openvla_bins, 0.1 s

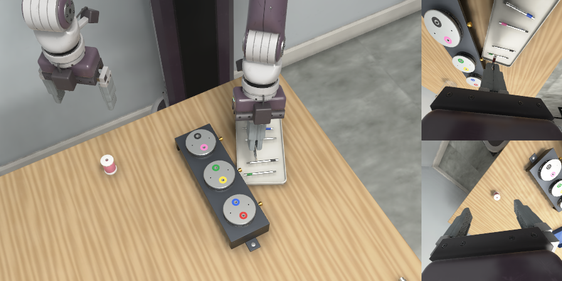R -240 -82 977, 4 54 84, 98 13 -14, 94. L 90 3 1045, -2 78 63, 99 -6 10, 4. Camera 983, -4 -54 -84

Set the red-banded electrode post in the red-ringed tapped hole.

128 128 128 128 128 128 255 128 130 125 118 156 149 0
